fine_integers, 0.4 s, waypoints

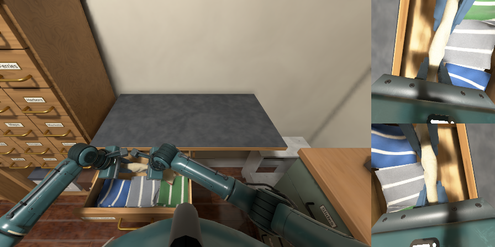R 451 151 823, 31 44 -84, 94 1 35, 19. L 456 237 823, 33 -34 -88, -93 1 -36, 22. Base. Head 0 42. Camera 113 0 1379, 74 0 -67, 0 -100 0
45117,15097,82307,-19895,-21763,-8544,1871,45602,23696,82331,-20681,22176,-7658,2237,0,0,0,11,7346

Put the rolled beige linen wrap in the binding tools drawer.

45220,15197,82111,-19841,-21753,-8427,1509,45804,23796,82133,-20738,22203,-7602,1969,-40,-2,0,4,7346
